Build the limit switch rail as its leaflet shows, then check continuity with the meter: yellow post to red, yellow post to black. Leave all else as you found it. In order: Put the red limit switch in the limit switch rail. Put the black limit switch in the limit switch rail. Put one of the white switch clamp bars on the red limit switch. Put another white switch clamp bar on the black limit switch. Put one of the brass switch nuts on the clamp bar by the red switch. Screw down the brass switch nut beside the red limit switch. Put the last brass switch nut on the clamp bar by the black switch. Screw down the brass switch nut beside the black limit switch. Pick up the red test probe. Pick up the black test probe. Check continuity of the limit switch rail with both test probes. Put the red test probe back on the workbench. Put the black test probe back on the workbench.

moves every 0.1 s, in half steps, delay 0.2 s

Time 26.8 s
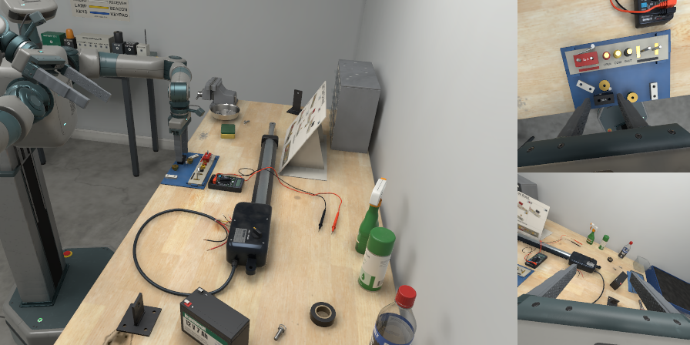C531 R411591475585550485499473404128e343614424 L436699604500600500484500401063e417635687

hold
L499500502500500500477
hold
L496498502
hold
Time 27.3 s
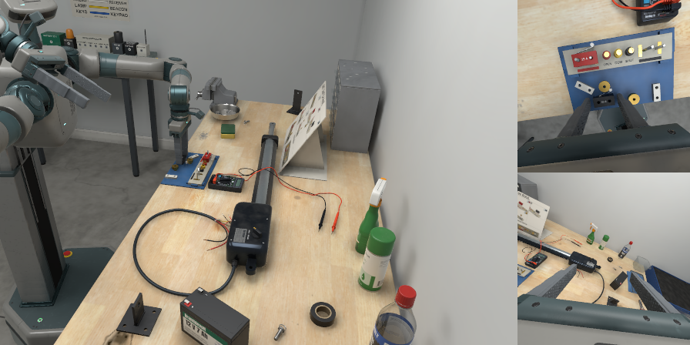C531 R411591475585550485499473404128e343614424 L436701604500600500484500401055e416636687

hold
hold
L497468501500500500490
L500440500
L504420493498500499500
L510422483
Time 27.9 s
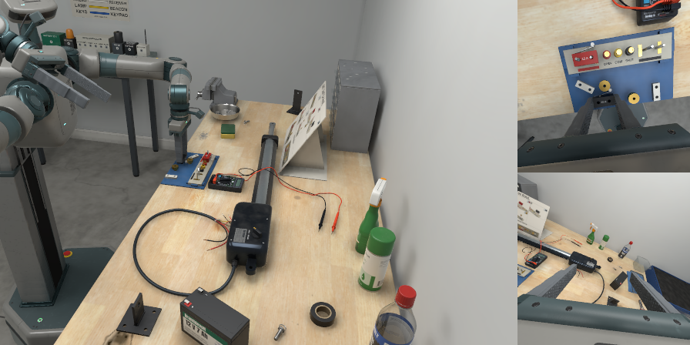C531 R411591475585550485499473404128e343614424 L436700604500600500484500401048e416636687

L527442453
L546466425
L561484401
L567494391500498500500
L566498393
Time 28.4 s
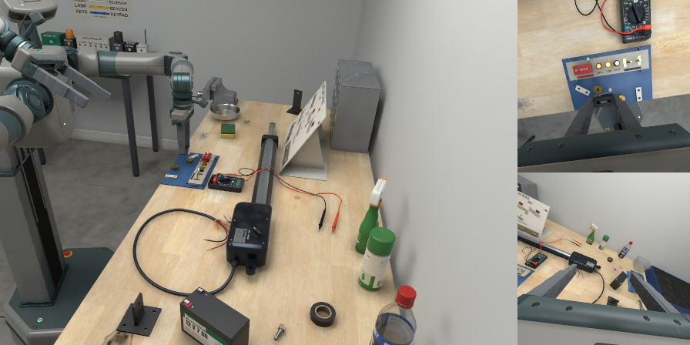C531 R411591475585550485498473404128e343614424 L441687596499600500484500401048e419628680

L560502403
L549506422
L537510440
L523508465
hold
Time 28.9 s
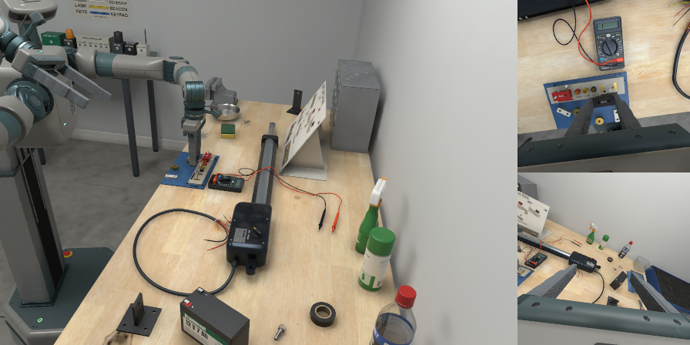C531 R411591475585550485498473404128e343614424 L452687577498600500485500401048e424626657

hold
hold
hold
hold
hold
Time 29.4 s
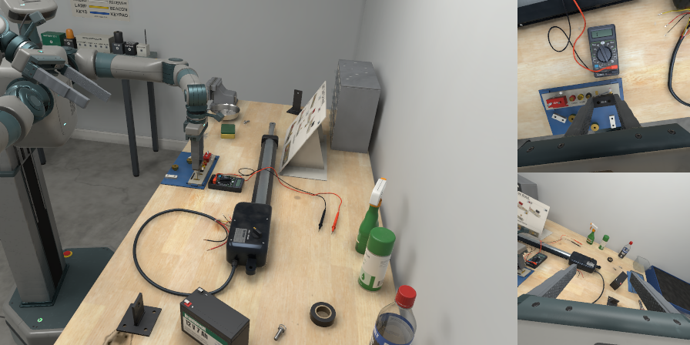C531 R411591475585550485499473404128e343614424 L456688572500600500485500401048e424627652

L497500501501500498500
L498502499
L498504499
L499506502
L499510502
L498512503
L499514502
